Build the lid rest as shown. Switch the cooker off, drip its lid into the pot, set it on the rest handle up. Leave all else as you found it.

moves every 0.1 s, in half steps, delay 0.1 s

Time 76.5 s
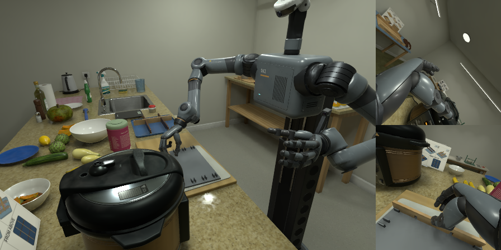C523 R480623457508591459407492463023t516527624i525567625m506567624r487540567e519542564 L558561369402482508507506600096t517513622i529394623m506393625r482393621e687579420

R502538503
R501534502
R502530499
R502526499
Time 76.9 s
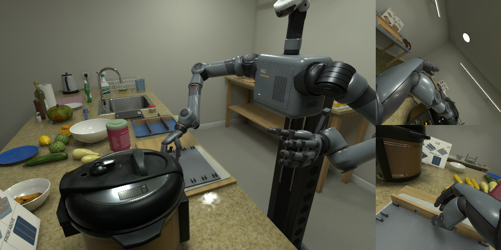C523 R480630457508590458407492463023t516527624i525567625m506567624r487540567e519549564 L557561370402482508507507600096t517513622i529394623m506393625r482393621e687579420

R502516499500498500500
R500504500
hold
hold
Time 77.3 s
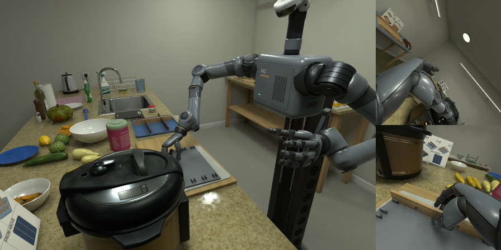C523 R480632457509590458408492463023t516527624i525567625m506567624r487540567e520551563 L558561370402482508507506600096t517513622i529394623m506393625r482393621e687579420

Rt500505500i500496500m500496500
hold
Rt500505500i500495500m500496500
Rt500504500i500495500m500496500
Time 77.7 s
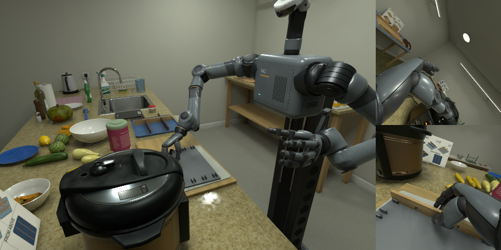C523 R480632457509590458408492463015t516531624i525563625m506563624r487540567e520550563 L558561370402482508507506600096t517513622i529394623m506393625r482393621e687579420

Rt500504500i500495500m500496500
Rt500504500i500495500m500496500
Rt500504500i500495500m500496500
Rt501500500m500496500
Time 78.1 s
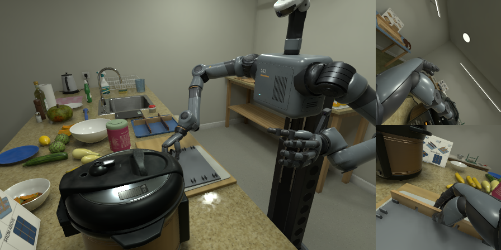C523 R480632457509590458408492463006t516535624i524558625m506558624r487540567e520550564 L558561370402482508507507600096t517513622i529394623m506393625r482393621e687579420

Ri500500499m500496501
Rm500495500
Rt500507498i500496499m500499499
Rt501515495i499492498m500496496r500500498
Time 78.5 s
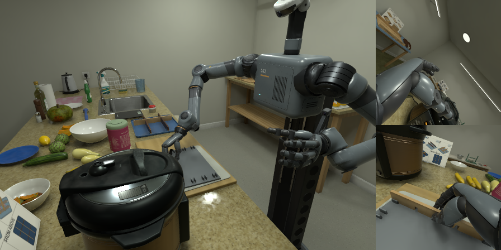C523 R480632457509590458408492463005t517534624i524557624m506555625r487540567e520550564 L558561370402482508507506600096t517513622i529394623m506393625r482393621e687579420

Rt502522492i499489497m500493495r500500497
Rt502522492i499489496m500491495r500500497
Rr500500497
Ri499488496r500500497
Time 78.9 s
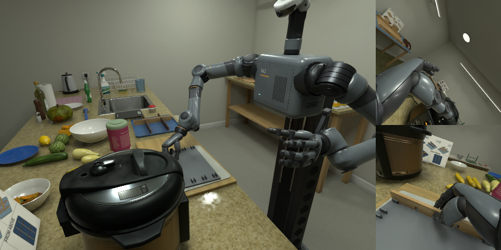C523 R480632457509590458408492463002t516536623i524556625m506555624r487540563e520551564 L558560370402482508507507600096t517513622i529394623m506393625r482393621e687579420

Rr500500497
Ri499488495r500500497
R500488500
R500468500t503520492r500501497
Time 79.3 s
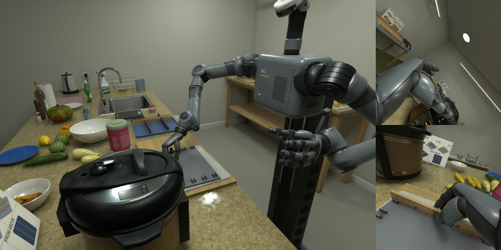C523 R480632457509590458408492463002t516536623i524555625m506555624r487540560e520551564 L558561370402482508507506600096t517513622i529394623m506393625r482393621e687579420

R498442504500502500500e495448507
R497416506e497432511
R493422527500510500500r500501499e510436529
R483452563500522500500e523458547
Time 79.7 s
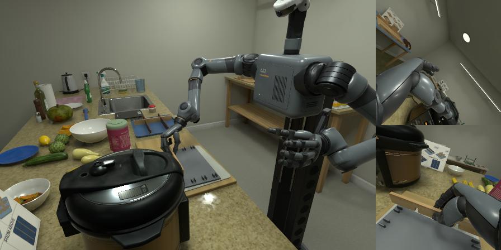C523 R480618458508590458407491464002t516536623i524555625m506555624r487541557e519541566 L557560370402482508507506600096t517513622i529394623m506393625r482393621e687579420

R478480589500530500500e533478557
R474496598500534500500e536488553
R473502601499534498500e538490550
R472504599500534500500e537492543
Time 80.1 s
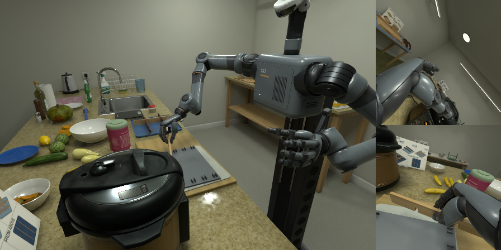C523 R474614480497590457401492490002t516536623i524555625m506555624r487542557e528534579 L557560370402482508507507600096t517513622i529394623m506393625r482393621e687579420

R474504598502534499500e536490539
R474502596502534499500e533486534 Le501496497
R474504598500536500500e533484534
R472504599500534500500
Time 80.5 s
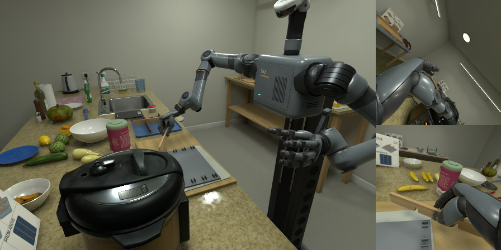C523 R468615499487590459401492513002t516536623i524555625m506555624r487542557e534532586 L558560370402482508507507600096t517513622i529394623m506393625r482393621e687580420

R472506599502534499500
R474504598502536499500
R474502596501536502500
R473502597501536502500
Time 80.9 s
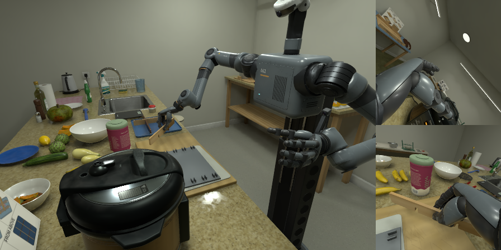C523 R462616521477590464408492539002t516536623i524555625m506555624r487542557e541529591 L557561370402482508507507600096t517513622i529394623m506393625r482393621e687579420

R473502597500534500500
R471502598500534500500
R471504598502534499500e510488506
R472502599502536499500e505490501
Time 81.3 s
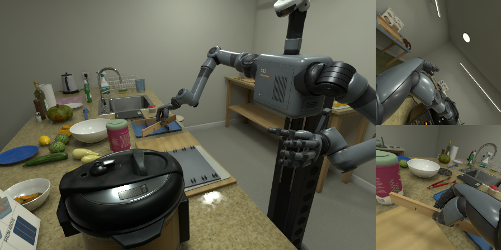C523 R456617543468590471422492562002t516536623i524555625m506555624r487542557e545528594 L558560370402482508507507600096t517513622i529394623m506393625r482393621e687579420

R473500597500536500500e506494503
R474504596500536500500e500502500
R473504597501536502500e497504499
R472504595503534501500e494504497
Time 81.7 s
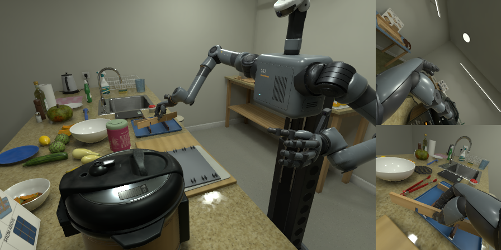C523 R450617565462590480441493581002t516536623i524555625m506555624r487542557e546526595 L558560370402482508507507600096t517513622i529394623m506393625r482393621e687579420

R472512592502532499500e490508494
R474526587500526500500e483516491
R480538569500518500500
R488540546
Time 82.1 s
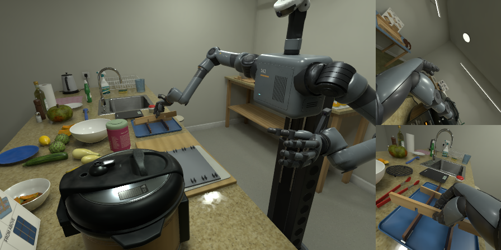C523 R444623586459590489461493592002t516536623i524555625m506555624r487542557e543530593 L558560370402482508507507600096t517513622i529394623m506393625r482393621e687579420

R495532524503504501500t503520493i499487495m500492496r500501500
R498514508
R500502500500500500500
hold
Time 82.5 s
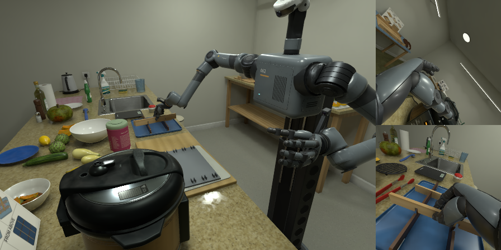C523 R443627590458590491462492592002t516536623i524555625m506555624r486543557e541533592 L557560370402482508507507600096t517513622i529394623m506393625r482393621e687579420

hold
R502500499499502503500
R502504499496506505500
R502504499493506504500
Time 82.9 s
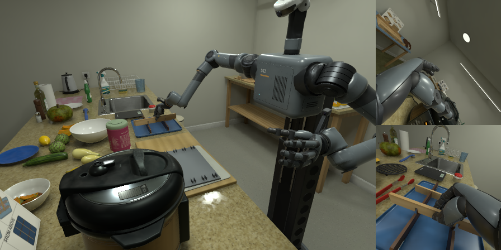C523 R443628590457590490464493593002t516536624i524555625m506555624r486543557e542533592 L558560370402482508507507600096t517513622i529394623m506393625r482393621e687579420

R500504500
R500504500498502501500
R502508499
R502510499
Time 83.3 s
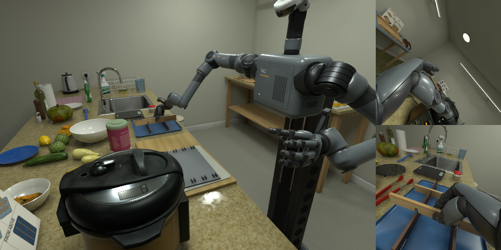C523 R443629589455589489466495594002t516536624i524555625m506555624r486543557e541534592 L558560370402482508507507600096t517513622i529394623m506393625r482393621e687579420

R500510500
R499510498
R499510498
R500510500
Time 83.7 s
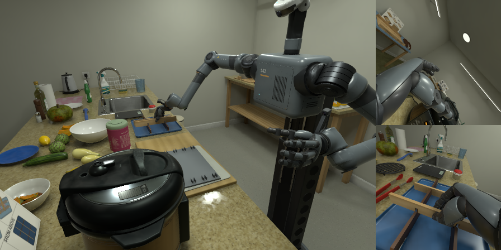C523 R443631589456589489466495594002t516536624i524555625m506555624r486543557e540535592 L558560370402482508507507600096t517513622i529394623m506393625r482393621e687579420

R501510502
R502510499
R502510499
R500510500
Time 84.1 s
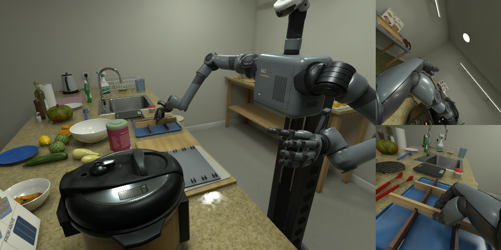C523 R443634589456589489466495594002t516536624i524555625m506555624r486543557e540536591 L558560370402482508507507600096t517513622i529394623m506393625r482393621e687579420

R500510500
R500508500
R500508500
R500510500
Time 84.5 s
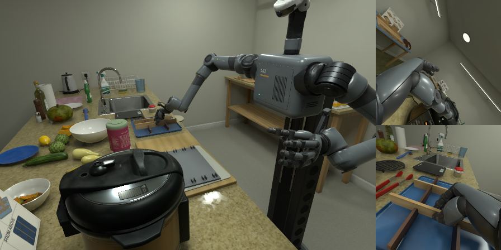C523 R443636589456589489466495594002t516536624i524555625m506555624r486543557e539538591 L558561370402482508507506600096t517513622i529394623m506393625r482393621e687579420

R502510499
R502510499
R500510500
R500510500t504520493i499486494m500493497
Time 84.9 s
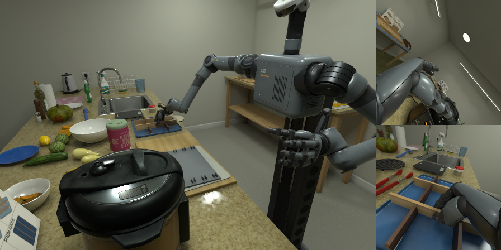C523 R443638589456589489466495594002t516536624i524555625m506555624r486543557e539539590 L558560370402482508507507600096t517513622i529394623m506393625r482393621e687579420

R500510500
R500508500
hold
hold
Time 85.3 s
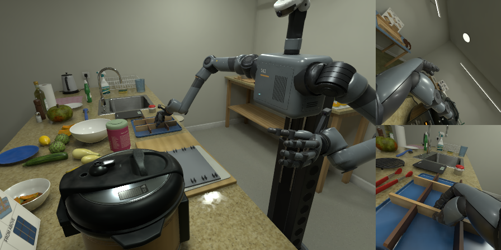C523 R443640589455589489466495594002t517536624i524555625m506555624r486543557e538541590 L558560370402482508507506600096t517513622i529394623m506393625r482393621e687579420

Rt502510497i499493497m500496498
Rt499500500i500499500m500499500
Rt500499500i500501500m500501500
Rt500499500i500502500m500502500
